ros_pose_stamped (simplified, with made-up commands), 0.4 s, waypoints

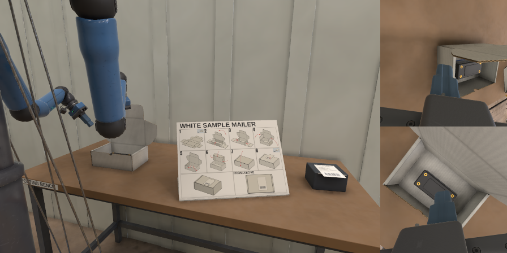R 503 -8 1081, 34 22 -92, 70 -71 9, 0. L 578 230 1036, 18 -59 -79, -21 -81 55, 0. Base. Camera -483 -608 1296, 95 23 -22, 23 -97 -1
right_pose: {position: {x: 0.5029, y: -0.0083, z: 1.0805}, orientation: {x: -0.902, y: -0.380, z: -0.201, w: 0.035}}
right_gripper: {position: 0.0000}
left_pose: {position: {x: 0.5783, y: 0.2299, z: 1.0359}, orientation: {x: 0.943, y: -0.072, z: 0.117, w: 0.302}}
left_gripper: {position: 0.0000}
base: {forward: 0.0000, left: 0.0000, turn_left: 0.000}

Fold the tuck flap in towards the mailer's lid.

right_pose: {position: {x: 0.5233, y: -0.0164, z: 1.1405}, orientation: {x: -0.934, y: -0.189, z: -0.300, w: 0.050}}
right_gripper: {position: 0.0001}
left_pose: {position: {x: 0.5795, y: 0.2305, z: 1.0357}, orientation: {x: 0.943, y: -0.072, z: 0.117, w: 0.302}}
base: {forward: 0.0000, left: 0.0001, turn_left: 0.000}
